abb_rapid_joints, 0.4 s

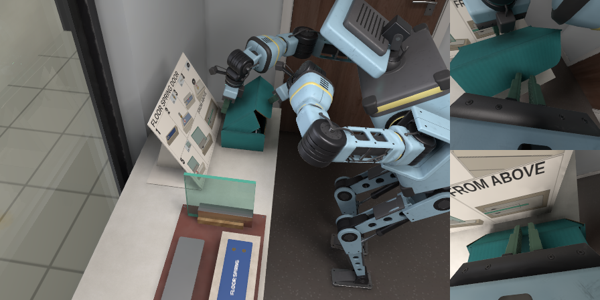R joints 131 0 -92 52 -93 84 52, 673 0 83, 26 1 -97, 1 -100 -1, 15. L joints 142 32 -91 122 -104 67 61, 491 15 158, 51 -38 -77, -60 -80 0, 16. Torso joints 331. Base. Camera 492 1152 972, 11 -72 -69, -99 -16 0
T_ROB_R: MoveAbsJ [130.7,0.4,-92.4,52.0,-93.0,83.6,51.7], vmax, fine, tool0;
T_ROB_R: g_MoveTo 14.9;
T_ROB_L: MoveAbsJ [141.7,31.8,-90.6,122.2,-104.4,67.1,60.8], vmax, fine, tool0;
T_ROB_L: g_MoveTo 15.7;
Set_torso [330.7];
Set_base [0.0,0.0,0.0];

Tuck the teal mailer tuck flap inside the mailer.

T_ROB_R: MoveAbsJ [130.6,0.4,-92.4,52.1,-92.9,83.8,51.7], vmax, fine, tool0;
T_ROB_L: MoveAbsJ [139.2,31.8,-93.7,121.8,-108.8,64.5,61.2], vmax, fine, tool0;
T_ROB_L: g_MoveTo 15.9;
Set_base [-0.1,0.1,0.0];
